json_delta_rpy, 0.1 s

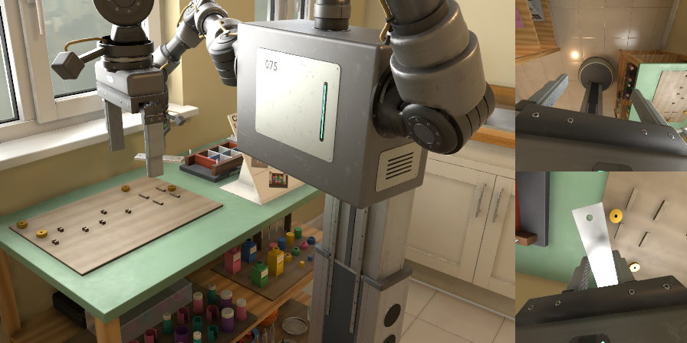R 27 -754 111, 0 0 -100, 73 69 0, 39. L 456 34 452, 0 0 -100, 0 -100 0, 110. Base. Camera 716 633 693, -58 -72 -38, -79 62 2

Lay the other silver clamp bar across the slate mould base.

{"right": {"position": {"x": -27.2, "y": -0.3, "z": 4.5}, "rotation": {"roll": 0.0, "pitch": 0.0, "yaw": -4.7}, "grip": 0.27}}
